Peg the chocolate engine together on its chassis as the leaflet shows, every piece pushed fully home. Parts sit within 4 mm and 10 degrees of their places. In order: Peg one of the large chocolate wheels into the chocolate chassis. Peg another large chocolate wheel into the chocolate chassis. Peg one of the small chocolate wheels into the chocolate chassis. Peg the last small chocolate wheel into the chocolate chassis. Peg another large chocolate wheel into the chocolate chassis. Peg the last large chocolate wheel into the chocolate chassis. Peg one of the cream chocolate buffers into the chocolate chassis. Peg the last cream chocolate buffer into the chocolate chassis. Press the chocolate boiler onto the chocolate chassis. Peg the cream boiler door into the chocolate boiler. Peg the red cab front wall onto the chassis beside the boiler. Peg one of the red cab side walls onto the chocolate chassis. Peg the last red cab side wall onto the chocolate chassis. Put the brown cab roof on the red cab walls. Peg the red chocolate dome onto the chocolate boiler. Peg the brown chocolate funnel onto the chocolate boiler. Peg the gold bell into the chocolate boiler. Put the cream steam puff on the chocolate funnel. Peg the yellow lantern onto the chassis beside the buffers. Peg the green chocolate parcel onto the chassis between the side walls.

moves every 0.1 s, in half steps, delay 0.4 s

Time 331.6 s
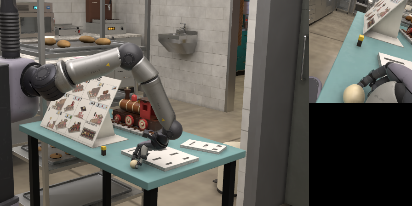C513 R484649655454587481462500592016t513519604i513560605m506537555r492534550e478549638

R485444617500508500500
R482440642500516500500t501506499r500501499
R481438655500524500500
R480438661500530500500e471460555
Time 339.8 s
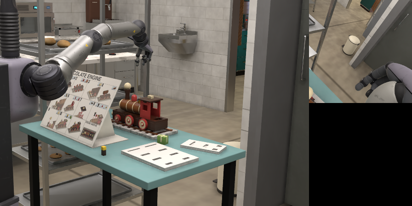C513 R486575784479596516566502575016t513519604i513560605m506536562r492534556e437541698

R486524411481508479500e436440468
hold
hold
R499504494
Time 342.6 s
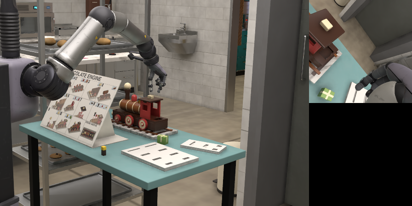C513 R502595732490598481576519562016t513519604i513560605m506536562r492534556e454522663

R507476507514496489500e523514465
R503482505e516510476
R500490502505498495500
hold
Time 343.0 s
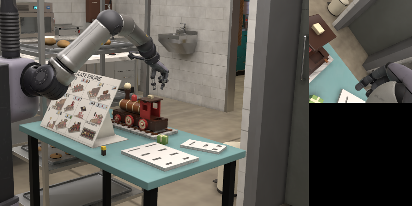C513 R505591732500599490575507566016t513519604i513560605m506536562r492534556e461524654

hold
hold
R498498500
hold
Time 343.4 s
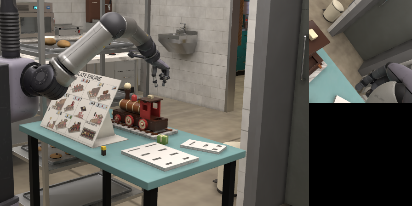C513 R506589733503600494574502567016t513519604i513560605m506536562r492534556e463525651

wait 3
R496498501
hold
hold
R465522477495502495500
R433548451490504490500
R401572427482506483500e435442501
R384582414475510479500e419440521
R377590407470512474500e410448547
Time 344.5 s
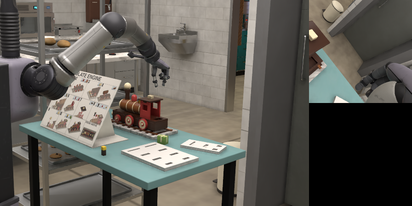C513 R506589733504600494574502567016t513519604i513560605m506536562r492534556e462525651

R376594403465514470500e406462570
R376596403463514471500e411480592
R376596403461514471500e416500609
R376596405464514473500e423522622
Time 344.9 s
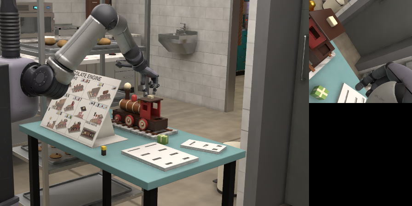C513 R489602720514597481577501564016t513519604i513560605m506536562r492534556e450515653

R379594407466514474500e429542629
R390588414471510479500e437556619
R407578427476508484500e448564605
R434566446483506489500e464560583
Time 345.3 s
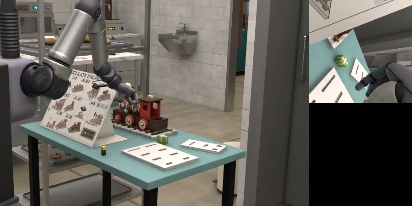C513 R472616706526589463581501558016t513519604i513560605m506536562r492534556e437514670

R458554466
R478536482
hold
hold
